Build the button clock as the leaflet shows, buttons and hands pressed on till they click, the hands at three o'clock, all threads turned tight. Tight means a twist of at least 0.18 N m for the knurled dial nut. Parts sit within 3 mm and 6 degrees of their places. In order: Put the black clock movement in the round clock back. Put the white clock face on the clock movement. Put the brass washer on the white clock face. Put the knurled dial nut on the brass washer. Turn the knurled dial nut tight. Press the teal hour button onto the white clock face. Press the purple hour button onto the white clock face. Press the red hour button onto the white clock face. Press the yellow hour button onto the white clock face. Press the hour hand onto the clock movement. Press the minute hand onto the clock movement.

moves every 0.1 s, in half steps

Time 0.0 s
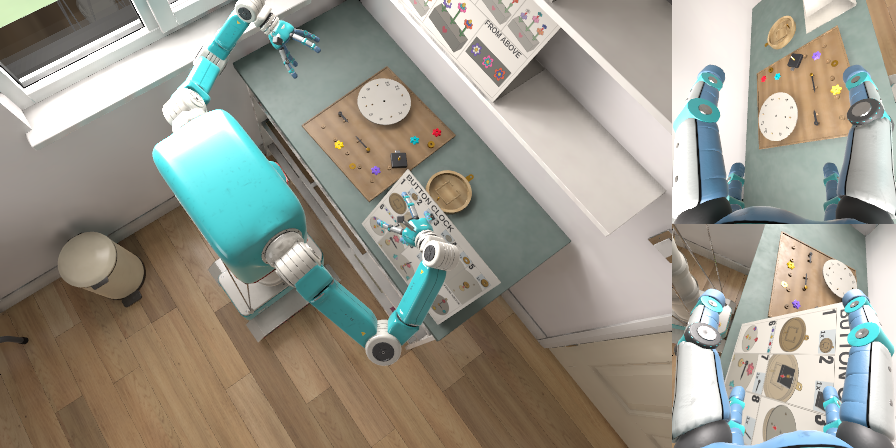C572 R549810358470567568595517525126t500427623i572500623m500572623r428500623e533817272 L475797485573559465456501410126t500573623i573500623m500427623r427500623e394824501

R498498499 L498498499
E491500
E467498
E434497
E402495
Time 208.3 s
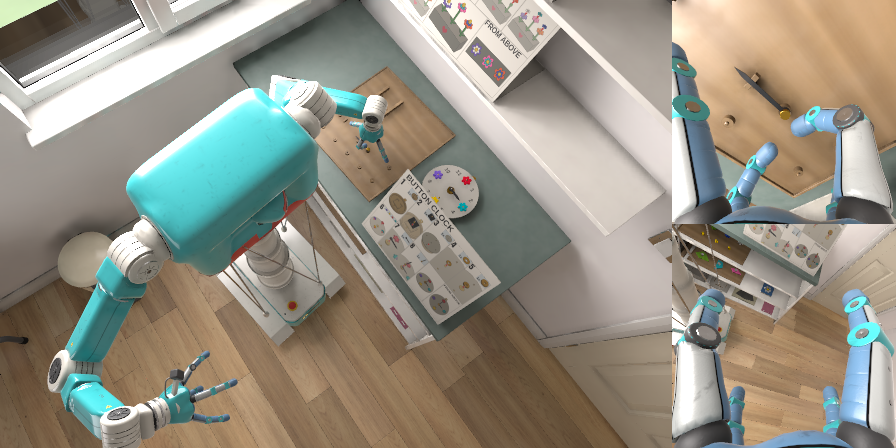C572 R432775244565566537534517408126t500427623i572500623m500572623r428500623e348785251 L529865447499600500576501565022t500518611i595500610m500482611r408500612e459811463

L501528496
L500530498499500498500
L502532499
L502530500
L500524500
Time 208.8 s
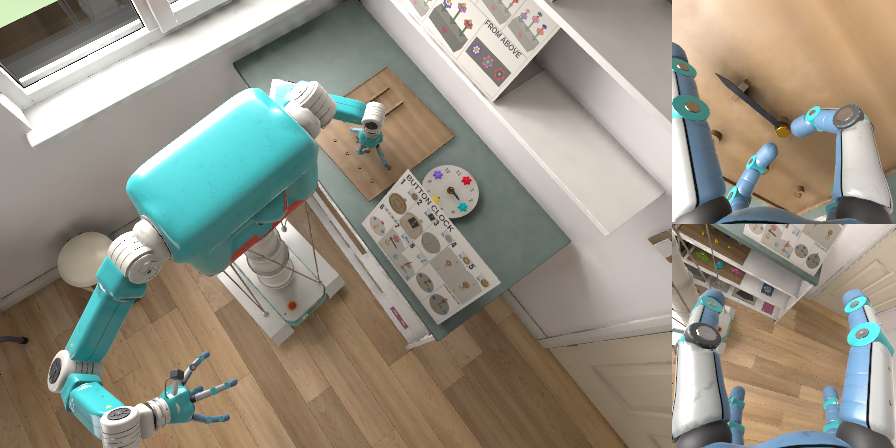C572 R432775244565567537534517408126t500427623i572500623m500572623r428500623e348785251 L529874447500600500576500565022t500518611i595500610m500482611r408500612e459813460

L498518500
L500512500
L500508500
hold
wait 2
Lt500495500m500505500
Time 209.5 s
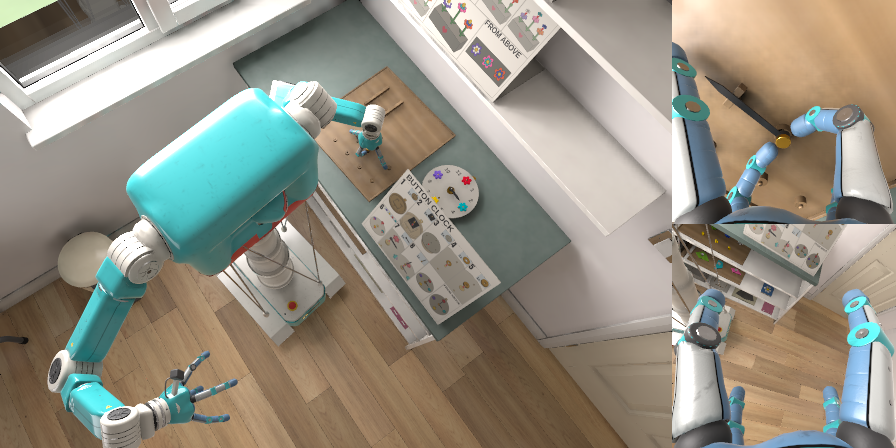C572 R432776244565566537534517408126t500427623i572500623m500572623r428500623e348785251 L529876446500600500576500565022t500518611i595500610m500482611r408500612e459814459

hold
hold
Lt500496500m500505500
Lt500496500m500505500
Lt500496500m500505500
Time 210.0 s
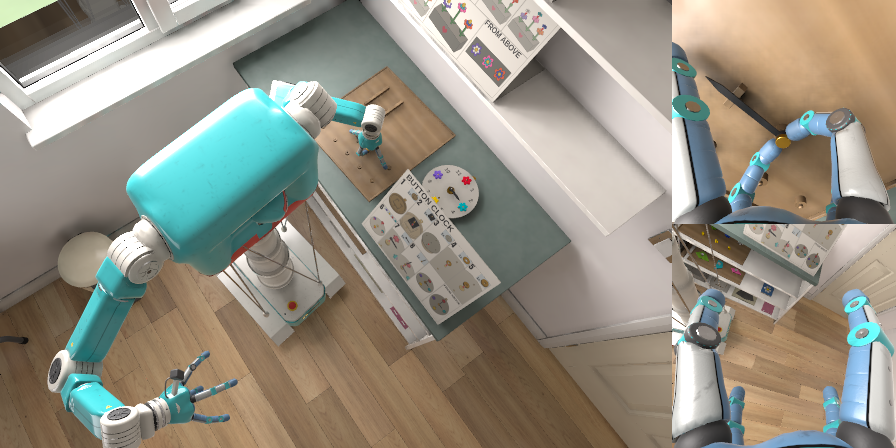C572 R432775244565566537534517408126t500427623i572500623m500572623r428500623e348785251 L529876446500600500576500565011t500512611i595500610m500488612r408500612e459814459

Lt500499499i501500499m500503498r496500497
Lt500498497i498500501m500504496r499500499
Li497500503r501500501
Lt500498498i497500503r503500502
Li498500501r504500503
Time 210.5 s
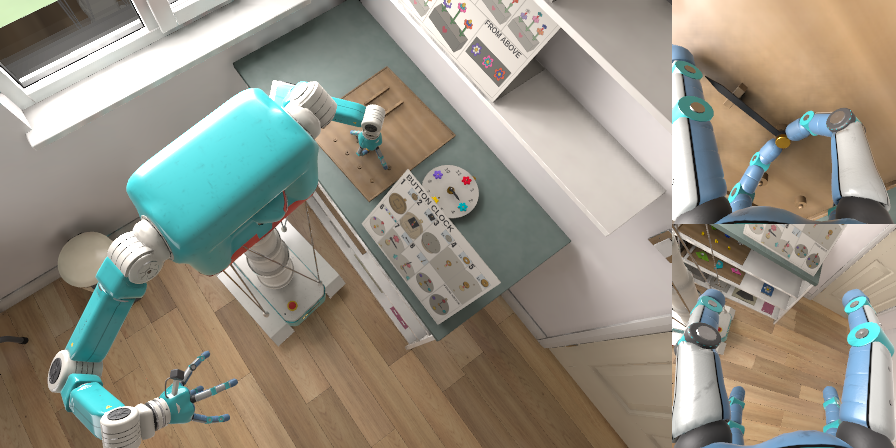C572 R432776244565566537534517408126t500427623i572500623m500572623r428500623e348785251 L529877446500600500576500565011t500512611i592500613m500488611r407500612e459814459

hold
Lr504500503
L500492500
L500480500
L502464500500502500500
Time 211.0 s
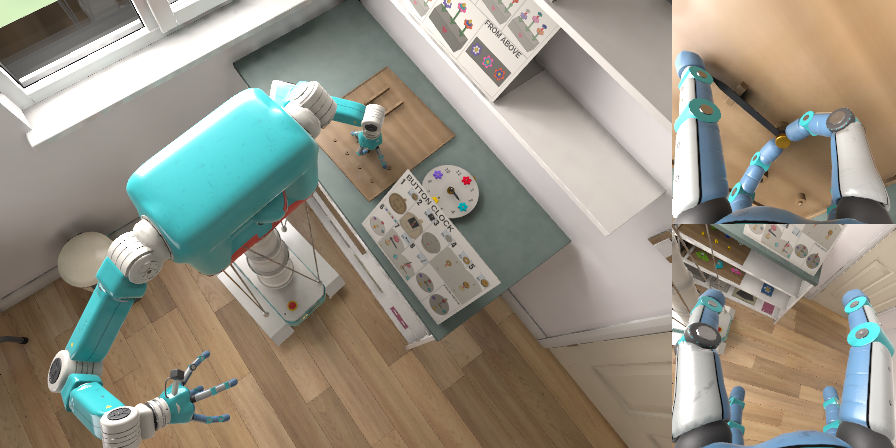C572 R432775244565567537534517408126t500427623i572500623m500572623r428500623e348785251 L529875446500600500576500565010t500512611i587500616m500489610r413500616e459813460

L502450499500504500500i503500498m500502499r501500501
L516440500501510494500r501500500
L540436505504520482500i504500497m500502500r500500499
L561448512505528472500r498500499
L575468520506532465500r499500500
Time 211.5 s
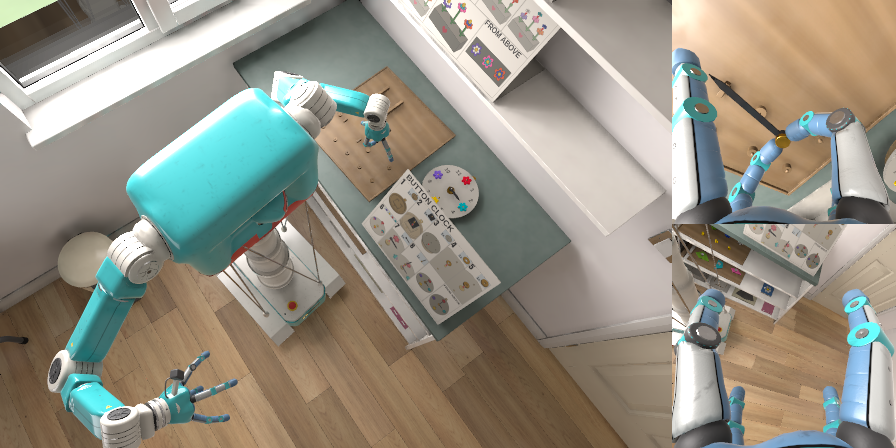C572 R432775244565566537534517408126t500427623i572500623m500572623r428500623e348785251 L538860448512599501584489553010t500512611i589500615m500488611r413500616e462809466

L585484522507536463500
L594490520508540467500m500503498r499500499
L599492509508544473500
L600492495510548482500
L596494476513550491500
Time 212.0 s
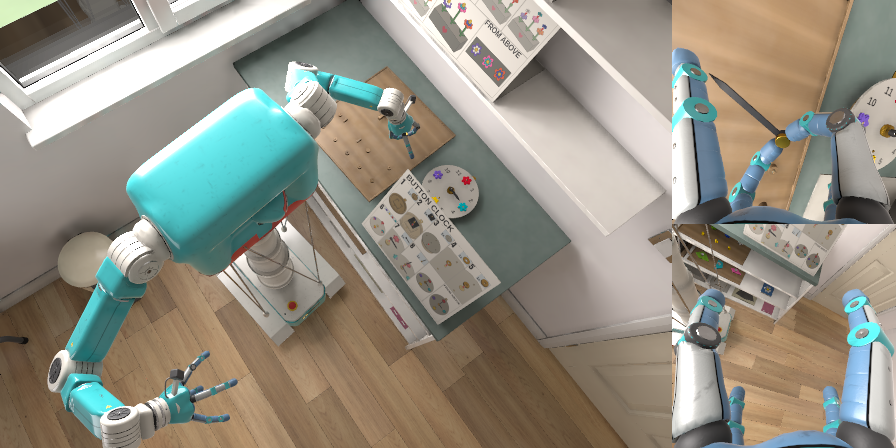C572 R432775244565566537534517408126t500427623i572500623m500572623r428500623e348785251 L564857451538592498591462515010t500512611i589500615m500489611r413500616e475807472

L589494455512552495500
L580496439511554496500
L571498428513554499500
L564498421512554501500e597496482
L557498417513552505500e599496472
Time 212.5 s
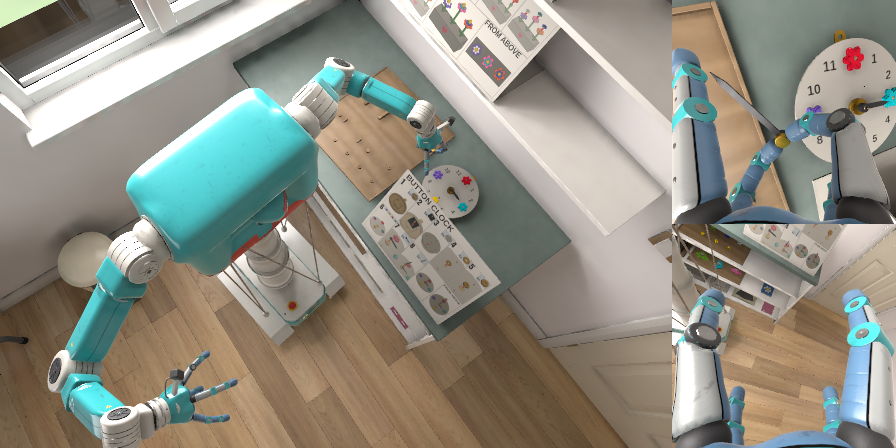C572 R432775244565566537534517408126t500427623i572500623m500572623r428500623e348785252 L586857434536592489585462464010t500512611i589500615m500489611r414500617e502805472

L549502417515550514500
L539504421517546523500
L534504426518542527500
L533510432520540529500
L528518443520536527500
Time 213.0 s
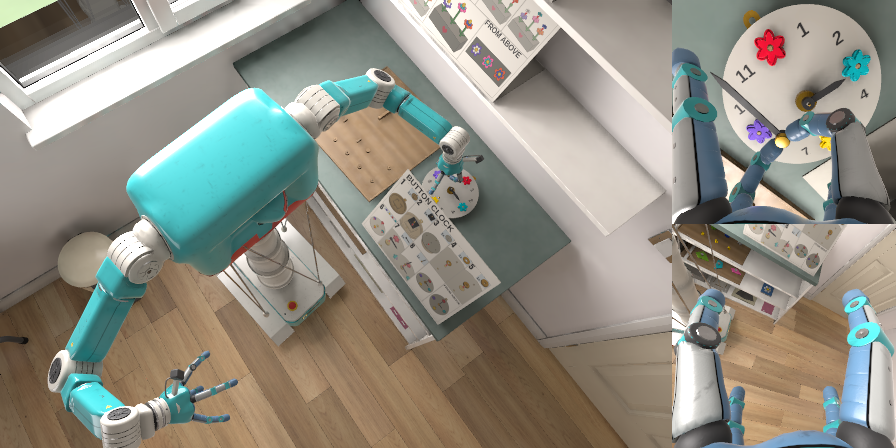C572 R432775244565566536534517408126t500427623i572500623m500572623r428500623e348785252 L597860412511599494566488426010t500512611i589500615m500489611r414500617e532801458

L523528456516528520500
L515526473507520512500
L504512491
L500502500
hold
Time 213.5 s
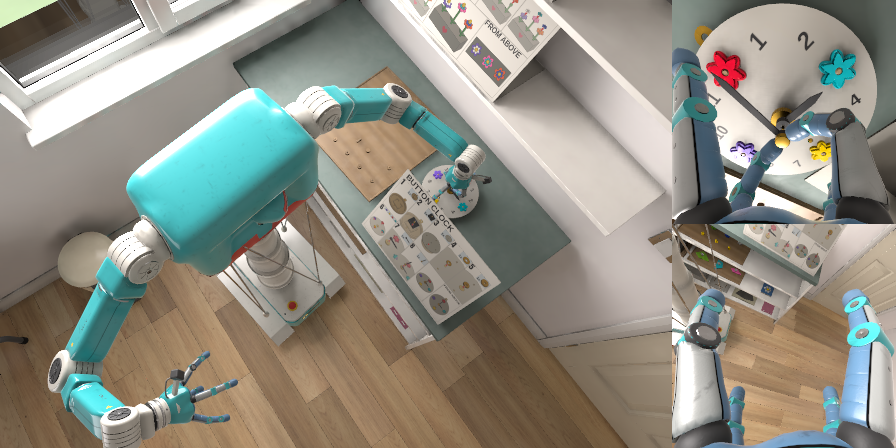C572 R432776244565566537534517408126t500427623i572500623m500572623r428500623e348785252 L600865406500600500554500416010t500512611i589500615m500489611r414500617e541801447

L500498500
hold
L498500501500498500500
L498504501
L500508502
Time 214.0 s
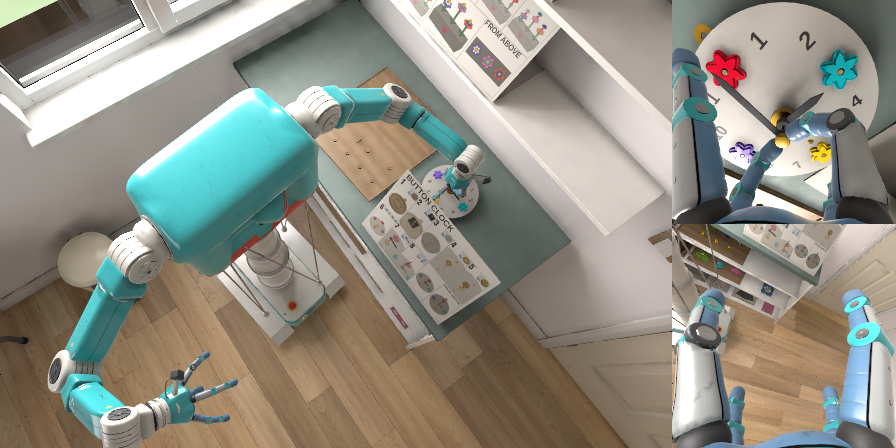C572 R432776244565567537534517408126t500427623i572500623m500572623r428500623e348785251 L600866406500600500555500416010t500512611i589500615m500489611r414500617e541801447

L500506500
L498502500
hold
hold
hold
L500500500
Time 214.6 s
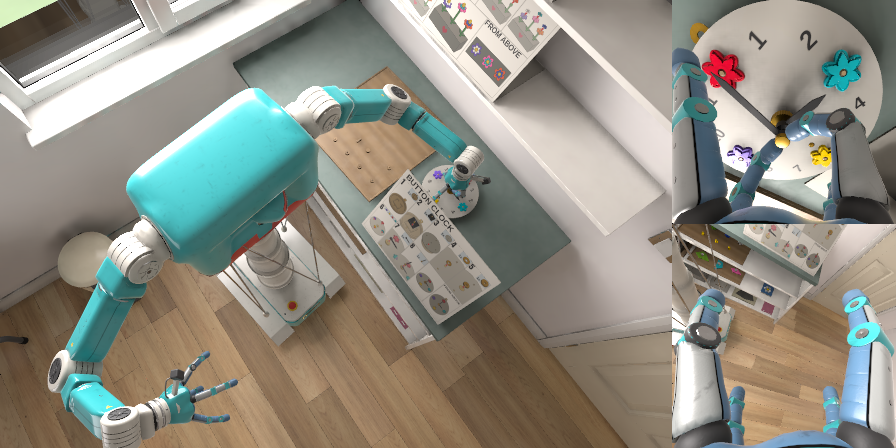C572 R432776244565567537534517408126t500427623i572500623m500572623r428500623e348785251 L600867406500600500555500416010t500512611i589500615m500489611r414500617e541802446

L500504500500502500500m500502499r495500497
L500504502i502500498
L500504502t500499500m500501500
Li501500499r501500501
Lt500501500i501500499m500499500r503500503
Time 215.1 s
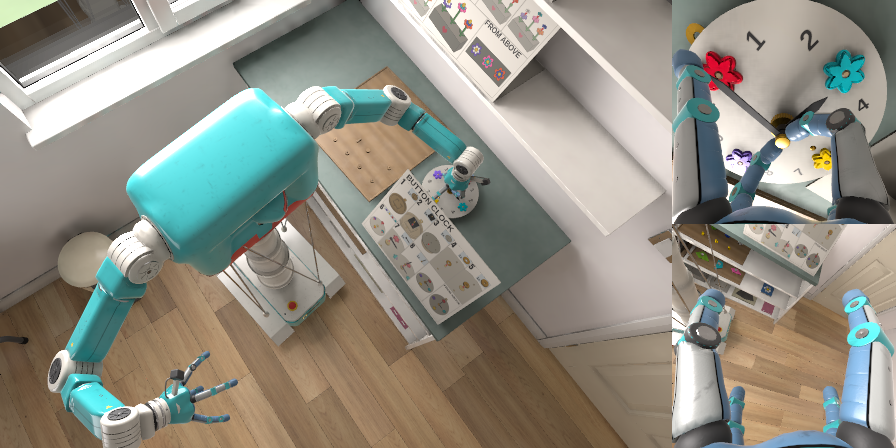C572 R432776244565566537534517408126t500427623i572500623m500572623r428500623e348785251 L600868406500600500554500416010t500512611i588500616m500488611r410500614e541802446

Lt500503500m500498500
Lt500504500m500496500
Lr502500501
Li505500496r497500498
Li507500495r493500495
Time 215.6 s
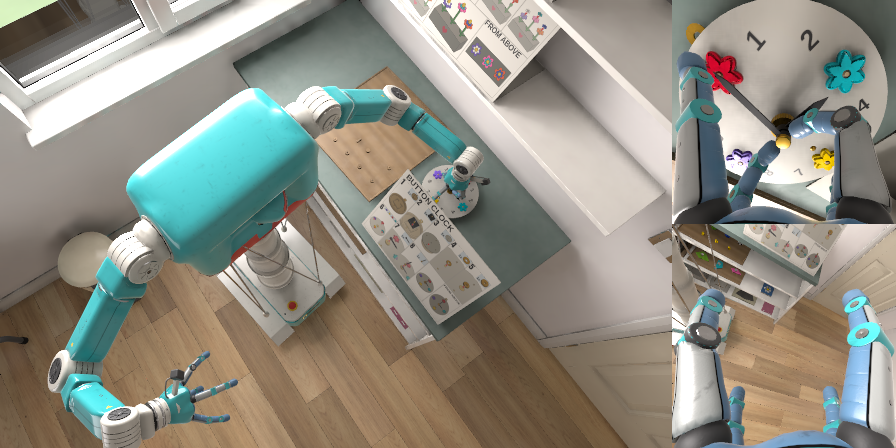C572 R432776244565567537534517408126t500427623i572500623m500572623r428500623e348785251 L600868406500600501554500416017t500516611i586500617m500485611r414500616e541802446

L500496500i506500495m500499500r492500494
L500488500r494500495e499502498
L500480500r496500496
L500478502i504500497
L501482502r497500497
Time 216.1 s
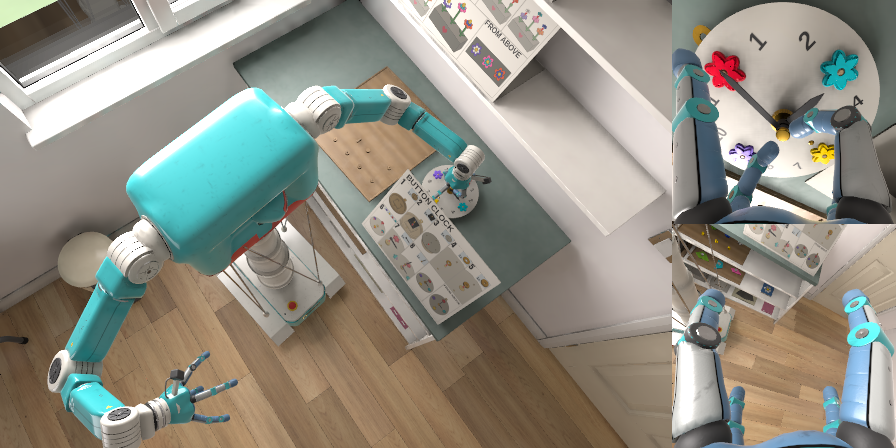C572 R432776244565566537534517408126t500427623i572500623m500572623r428500623e348785252 L600865406500600501554500416018t500516611i589500615m500484611r407500611e541801446

L502490500i503500497
Li503500497r497500497
Li504500496r497500497
Li505500496r497500497
Lt500496500m500504500
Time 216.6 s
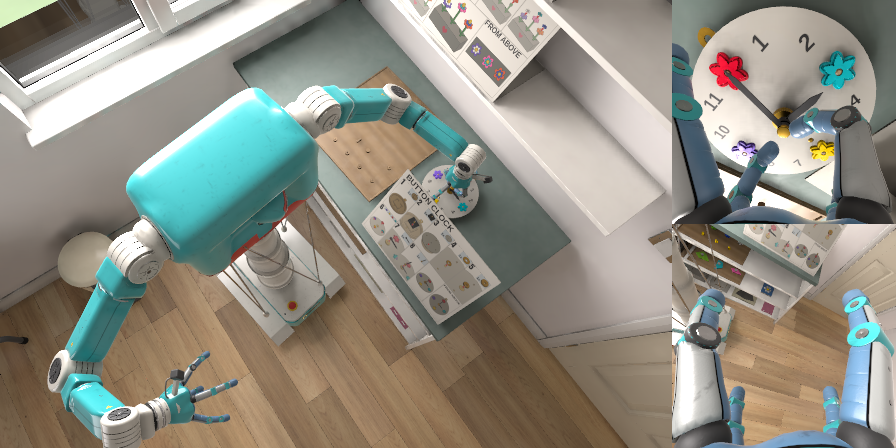C572 R432776244565566537534517408126t500427623i572500623m500572623r428500623e348785252 L601864406500600500554500416019t500516611i595500610m500484611r407500612e541801447

Lm500505500
Lt500496500m500505500
Lt500499499m500503498r497500497
Lt500493495i498500502m500511492r498500499
Lt500498499i499500500m500503498r497500497
